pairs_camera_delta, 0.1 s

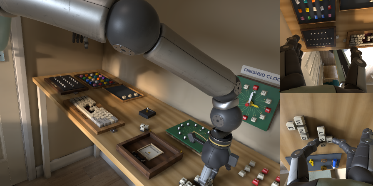R 212 267 646, -4 89 46, 69 -31 66, 29, tips 0 -25 145, 23 92 138, 0 22 146, -23 91 139. L -320 -277 1161, -12 91 39, 53 39 -76, 126, tips 0 76 145, 23 -74 147, 0 -74 147, -23 -74 147. Base. Camera 1317, 12 -91 -39

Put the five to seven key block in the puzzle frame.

R: position x=-5 y=-19 z=-1 rotation rx=+0.4 ry=-2.8 rz=-1.1 grip=-15 thumb thumb_x=+0 thumb_y=+8 thumb_z=-2 index index_x=+0 index_y=-3 index_z=+2 middle middle_x=+0 middle_y=-12 middle_z=-3 ring ring_x=+0 ring_y=-7 ring_z=+4 | L: position x=+0 y=+0 z=+0 | base forward=+0 left=+0 turn_left=+0.0
